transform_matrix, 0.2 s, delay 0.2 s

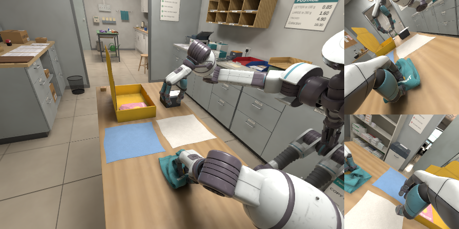R 778 -329 178, 1 0 -100, 100 1 1, 31, tips 22 32 153, 30 84 155, 6 84 155. L 850 -8 23, 0 -14 -99, 0 99 -14, 5, tips 23 -50 148, 29 -73 152, 6 -78 152. Base. Camera 1089 315 525, -37 -77 -52, -92 39 7
right matrix: -0.006 1.000 0.009 0.778 1.000 0.006 0.002 -0.329 0.002 0.009 -1.000 0.178; gripper: 0.031; thumb: 0.022 0.032 0.153; index: 0.030 0.084 0.155; middle: 0.006 0.084 0.155
left matrix: -1.000 -0.001 0.004 0.850 -0.001 0.990 -0.139 -0.008 -0.004 -0.139 -0.990 0.023; gripper: 0.005; thumb: 0.023 -0.050 0.148; index: 0.029 -0.073 0.152; middle: 0.006 -0.078 0.152
base: 0.000 0.000 0.000

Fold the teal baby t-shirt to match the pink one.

right matrix: -0.006 1.000 0.008 0.779 1.000 0.006 0.003 -0.329 0.003 0.008 -1.000 0.177; thumb: 0.022 0.033 0.153
left matrix: -1.000 -0.001 0.004 0.850 -0.001 0.991 -0.137 -0.013 -0.004 -0.137 -0.991 0.020; gripper: 0.000; thumb: 0.024 -0.060 0.146; index: 0.029 -0.063 0.150; middle: 0.006 -0.071 0.152
